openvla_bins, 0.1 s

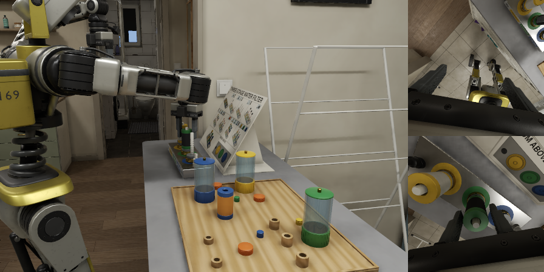R -65 -5 1232, 0 97 25, 89 11 -44, 52. L -379 -259 1210, 0 97 25, 71 18 -68, 110. Base. Camera 414, 0 -97 -25

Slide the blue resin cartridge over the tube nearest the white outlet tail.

128 114 124 128 128 128 120 128 128 128 128 128 128 255 128 128 128
